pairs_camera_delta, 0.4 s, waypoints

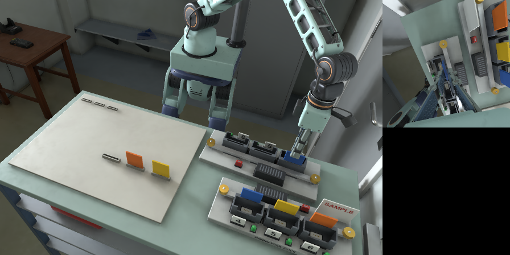R 316 66 832, -5 72 70, -41 62 -67, 14. Base. Camera 1616, 5 -72 -70

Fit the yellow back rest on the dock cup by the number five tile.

position x=-83 y=-20 z=-27 rotation rx=+0.0 ry=-0.4 rz=-0.4 grip=+13 | base forward=+0 left=+0 turn_left=+0.0
